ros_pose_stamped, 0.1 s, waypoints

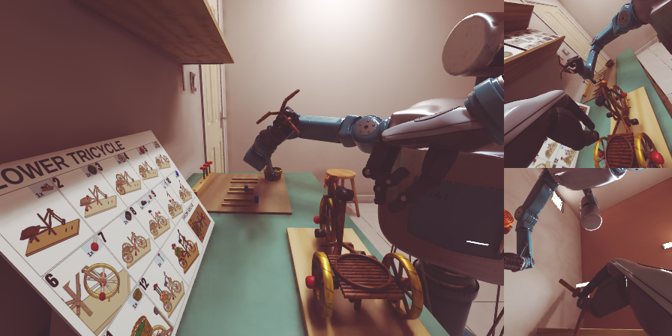R 483 -317 1099, 78 49 40, -62 49 61, 0, tips 16 38 124, 17 56 125, 7 45 62. L 577 -65 996, 0 -26 -97, 26 93 -25, 0, tips 15 -37 124, 16 -57 126, 6 -44 74. Base. Camera 923 10 1121, -69 -67 -25, -69 72 -1
right_pose: {position: {x: 0.4835, y: -0.3166, z: 1.0990}, orientation: {x: 0.046, y: 0.548, z: 0.505, w: 0.665}}
right_gripper: {position: 0.0000}
right_thumb: {thumb_x: 0.0160, thumb_y: 0.0385, thumb_z: 0.1238}
right_index: {index_x: 0.0166, index_y: 0.0559, index_z: 0.1251}
right_middle: {middle_x: 0.0068, middle_y: 0.0452, middle_z: 0.0623}
left_pose: {position: {x: 0.5773, y: -0.0655, z: 0.9955}, orientation: {x: 0.128, y: 0.983, z: -0.128, w: 0.019}}
left_gripper: {position: 0.0000}
left_thumb: {thumb_x: 0.0154, thumb_y: -0.0368, thumb_z: 0.1242}
left_index: {index_x: 0.0159, index_y: -0.0565, index_z: 0.1259}
left_middle: {middle_x: 0.0062, middle_y: -0.0435, middle_z: 0.0742}
base: {forward: 0.0000, left: 0.0000, turn_left: 0.000}

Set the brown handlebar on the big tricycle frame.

right_pose: {position: {x: 0.4761, y: -0.2782, z: 1.0909}, orientation: {x: -0.056, y: 0.586, z: 0.446, w: 0.674}}
right_thumb: {thumb_x: 0.0180, thumb_y: 0.0503, thumb_z: 0.1197}
right_index: {index_x: 0.0182, index_y: 0.0442, index_z: 0.1208}
right_middle: {middle_x: 0.0068, middle_y: 0.0452, middle_z: 0.0622}
left_pose: {position: {x: 0.5775, y: -0.0658, z: 0.9959}, orientation: {x: 0.131, y: 0.983, z: -0.130, w: 0.020}}
left_thumb: {thumb_x: 0.0153, thumb_y: -0.0369, thumb_z: 0.1242}
left_index: {index_x: 0.0154, index_y: -0.0565, index_z: 0.1253}
left_middle: {middle_x: 0.0061, middle_y: -0.0437, middle_z: 0.0746}
base: {forward: -0.0004, left: 0.0001, turn_left: 0.000}
